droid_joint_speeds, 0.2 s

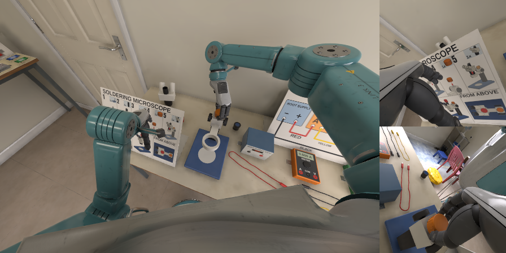R joints 92 24 -100 66 117 -106 -137, 457 -196 231, 0 0 -100, -100 1 0, 28, tips 15 24 124, 21 68 125, 4 67 125. L joints 20 -2 -29 134 -14 -115 21, 398 99 243, 0 0 -100, -100 0 0, 96, tips 15 12 123, 21 -106 124, 4 -106 125. Torso joints 361. Base. Camera 121 -12 646, 56 -9 -82, -16 -99 0

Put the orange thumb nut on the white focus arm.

[-0.08, 0.24, 0.16, 0.07, 0.22, 0.29, 0.75, 0.87, 0.004, 0.026, -0.013, -0.001, -0.016, -0.006, 0.004, -0.012, -0.004, 0.00, 0.00, 0.00, 0.00, 0.00, 0.00, 0.00, 0.00, 0.000, 0.000, 0.000, 0.000, 0.000, 0.000, 0.000, 0.000, 0.000, 0.000, 0.000, 0.000, 0.00]
